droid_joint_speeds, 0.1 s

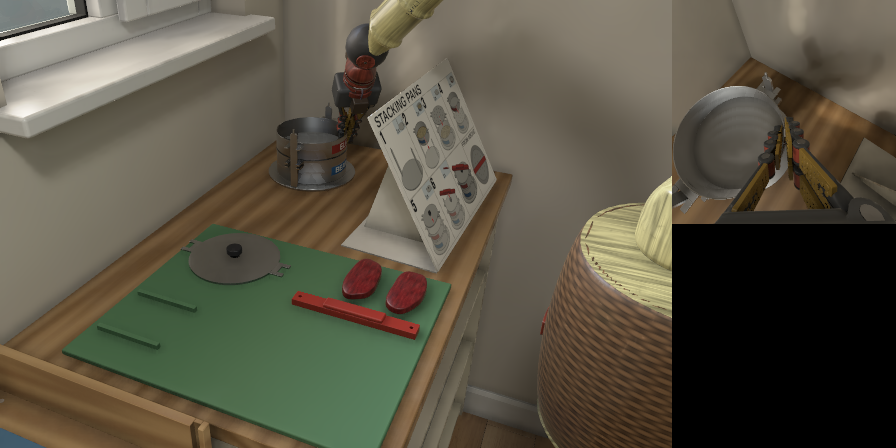R joints 15 20 52 62 131 -24 74, 746 -277 101, 37 -42 -83, -73 -68 1, 4. Torso joints 224. Base. Camera 119 877 626, 42 -75 -51, -87 -50 2

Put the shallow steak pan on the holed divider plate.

[-0.01, 0.04, -0.04, -0.01, 0.02, -0.06, -0.03, 0.85, 0.000, 0.000, 0.000, 0.00]
